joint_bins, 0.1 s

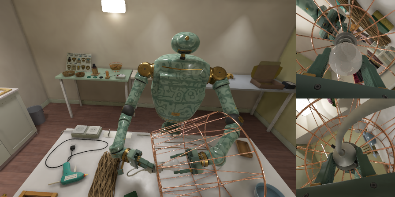R joints 34 19 -19 58 139 -76 30, 572 -129 165, 36 93 -1, -24 8 -97, 38. L joints 49 22 -60 69 -59 44 -69, 549 -20 180, 24 -96 -16, 81 29 -51, 57. Torso joints 452. Base. Camera 988 -114 794, -86 -9 -51, -13 99 3

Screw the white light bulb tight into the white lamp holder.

128 128 128 128 128 128 128 0 126 127 132 129 120 130 89 128 128 128 128 128
